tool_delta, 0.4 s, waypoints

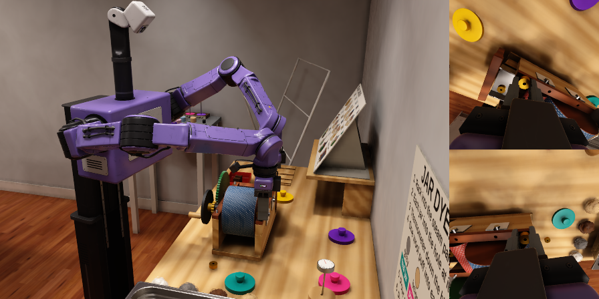R 111 548 1045, 0 100 0, -16 0 -99, 22. L 154 548 1258, 0 100 0, 5 0 -100, 23. Base. Camera 695, 0 32 95, 100 0 0

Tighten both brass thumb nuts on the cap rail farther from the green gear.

R500502500500500526478 L500498500500500527477
